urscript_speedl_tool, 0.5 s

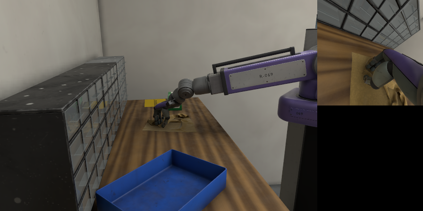R -6 403 1091, -11 99 10, -74 -14 66, 22, tips 15 30 121, 21 66 123, 4 66 123, -12 67 119, -28 68 108. Camera 423, -1 28 96, 100 3 0

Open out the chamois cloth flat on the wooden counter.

speedl(in_tool([0.000, 0.015, 0.005, 0.10, 0.00, 0.00]), a=5)
rq_move(195)
set_thumb([0.000, 0.000, 0.000])
set_index([0.000, 0.000, 0.000])
set_middle([0.000, 0.000, 0.000])
set_ring([0.000, 0.000, 0.000])
set_little([0.000, 0.000, 0.000])
